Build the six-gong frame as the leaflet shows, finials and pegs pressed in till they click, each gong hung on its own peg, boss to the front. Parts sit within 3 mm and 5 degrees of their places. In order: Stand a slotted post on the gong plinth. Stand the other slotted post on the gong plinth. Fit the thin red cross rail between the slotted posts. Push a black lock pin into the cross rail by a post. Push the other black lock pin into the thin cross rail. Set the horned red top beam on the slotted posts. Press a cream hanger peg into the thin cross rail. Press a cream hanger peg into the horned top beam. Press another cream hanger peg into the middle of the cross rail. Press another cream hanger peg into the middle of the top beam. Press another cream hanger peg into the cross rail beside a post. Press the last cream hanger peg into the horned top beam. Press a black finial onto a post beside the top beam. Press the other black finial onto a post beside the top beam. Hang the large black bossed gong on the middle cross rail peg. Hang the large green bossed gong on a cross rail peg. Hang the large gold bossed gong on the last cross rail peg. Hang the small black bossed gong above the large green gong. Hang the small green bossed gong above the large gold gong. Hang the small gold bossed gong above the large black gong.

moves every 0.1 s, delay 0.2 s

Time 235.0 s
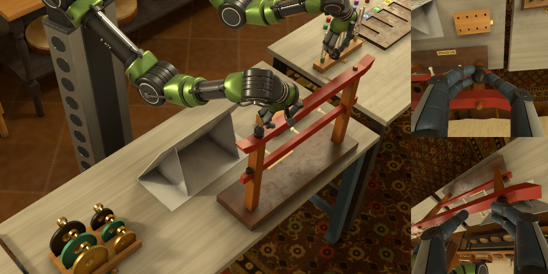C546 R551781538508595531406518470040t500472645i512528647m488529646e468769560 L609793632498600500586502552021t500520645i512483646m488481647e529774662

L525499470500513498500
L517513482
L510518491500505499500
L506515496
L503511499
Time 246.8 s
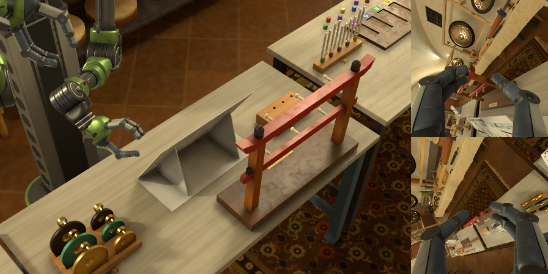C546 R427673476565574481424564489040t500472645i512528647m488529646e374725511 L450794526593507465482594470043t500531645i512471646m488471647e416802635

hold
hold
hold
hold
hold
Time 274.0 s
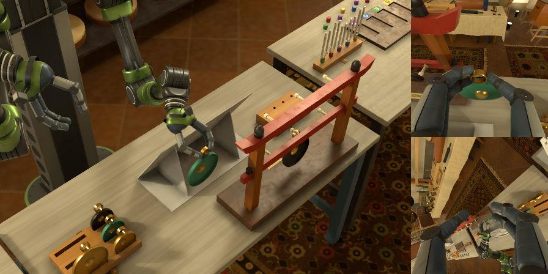C546 R426718475565574481424564489040t500472645i512528647m488529646e373770511 L500816541562550440428508431022t500520645i512482646m488481646e446846642

L562524558503501498500
L560533553503501498500
L556542542503501498500
L550549528503501499500
L539547512
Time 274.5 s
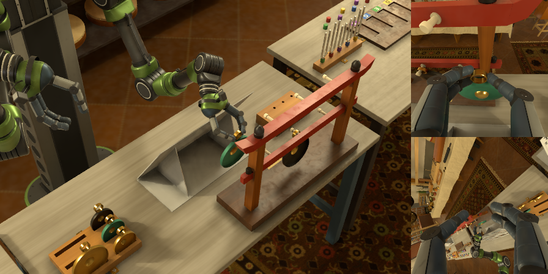C546 R426718476565574481424564489040t500472645i512528647m488529646e373770511 L525822564562551441426512433022t500520645i512482646m488481646e453847652

L528541501
L517528497
L509516498
L504507500
hold
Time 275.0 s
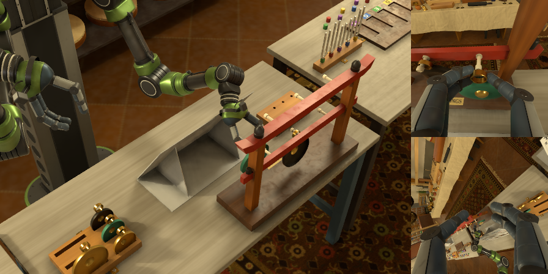C546 R426718475565574481424564489040t500472645i512528647m488529646e373770511 L540838569562552441426515435022t500520645i512482646m488481646e455847656

L501501501501500500500
L500501501
hold
hold
hold
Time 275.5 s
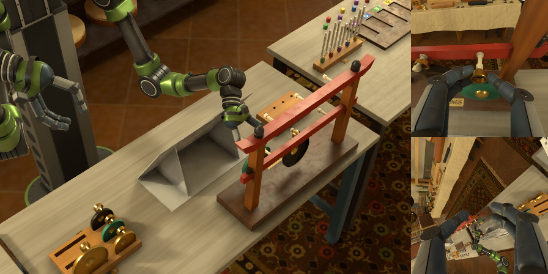C546 R426718476565574481424564489040t500472645i512528647m488529646e373770511 L541840569562553442426515435022t500520645i512482646m488481646e456847656

hold
L500500502
L500499502
hold
hold
L501500502
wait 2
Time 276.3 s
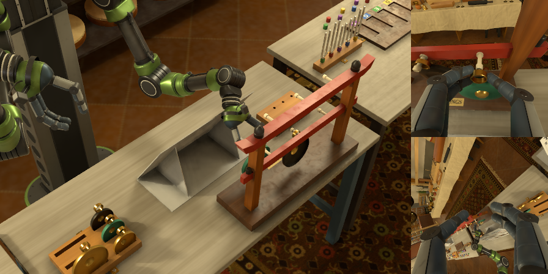C546 R426718475565574481424564489040t500472645i512528647m488529646e373770511 L541840569562553442426515435022t500520645i512482646m488481646e456847656

L502502499500501498500
L505503496500502497500
L508503492499501496500
L511502490498501496500
L512501488497500496500
L512501488496500496500
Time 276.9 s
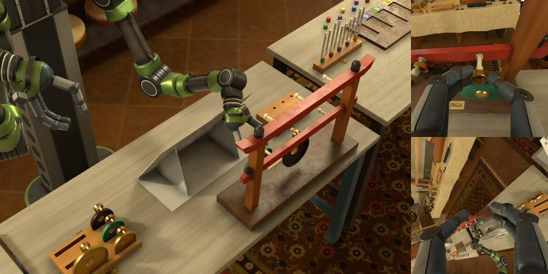C546 R426718475565574481424564489040t500472645i512528647m488529646e373770511 L543841567563551441426517436022t500520645i512482646m488481646e456847655

L511501489
L509503492497500497500
L506504495
L504505497
L502505499
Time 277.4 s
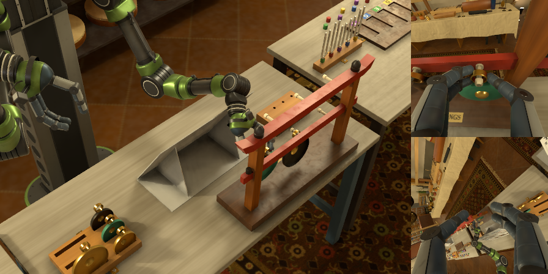C546 R426718475565574481424564489040t500472645i512528647m488529646e373770511 L547841562565545439426518435022t500520645i512482646m488481646e458846653

L501505500
L501504501
L500503501
hold
hold
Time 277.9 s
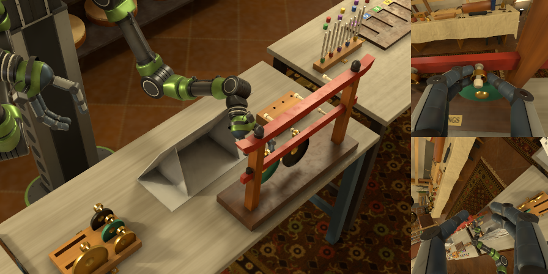C546 R426718475565574481424564489040t500472645i512528647m488529646e373770511 L548843562565544439427518435022t500520645i512482646m488481646e458846653

hold
Lt500489497i500509497m500510497
Lt500496499i500503499m500503499
Lt500501500i500499500m500499500
Lt500502500i500498500m500498500
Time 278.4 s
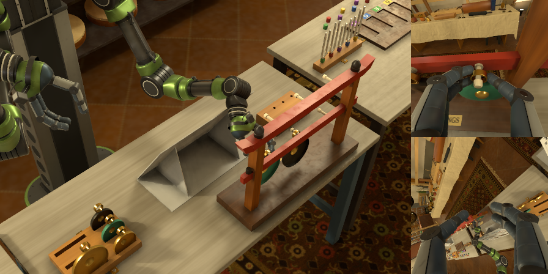C546 R426718475565574481424564489040t500472645i512528647m488529646e373770511 L548843562565544439427518435022t500520645i512481646m488481646e458846653

Lt500503500i500497500m500497500
Lt500504500i500496500m500496500
Lt500507500i500492500m500492500
Lt500505500m500494500
hold
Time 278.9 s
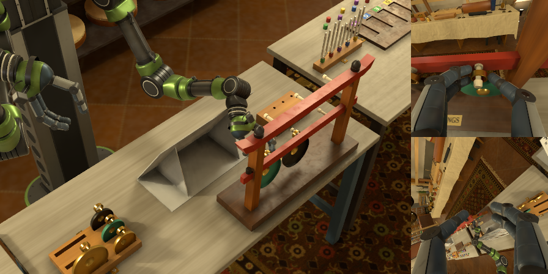C546 R426718475565574481424564489040t500472645i512528647m488529646e373770511 L548843562565544439427518435029t500524645i512478646m488478647e458846653

Lt500501500
L500501502
L497496505
L492490510t500502500i500499500m500499500
L485482516500500501500
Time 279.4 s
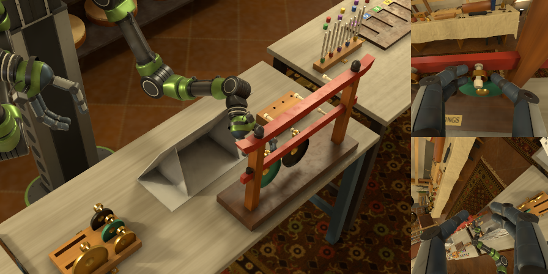C546 R426718475565574481424564489040t500472645i512528647m488529646e373770511 L548843562565544439427518435040t500529645i512472647m488472647e458846653

L478477518501499502500t500501500
L466476509503498503500m500499500
L454478495506497505500
L441484479507497505500
L434487467508498505500
